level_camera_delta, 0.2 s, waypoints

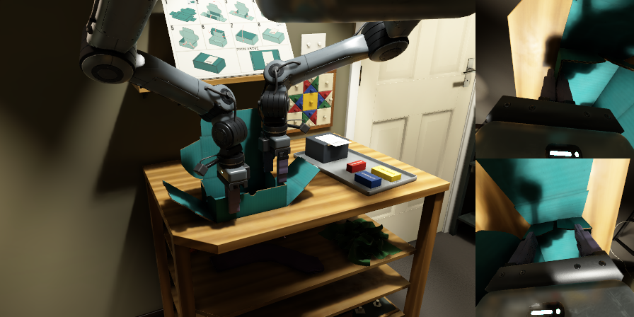R 97 429 957, 0 100 1, 37 1 -93, 74. L -26 469 832, 1 100 0, -38 1 92, 7. Base. Camera 1308, -1 37 93, 100 3 0

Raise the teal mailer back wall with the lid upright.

R501504496499500500500 L501506498499500500540 B500500500
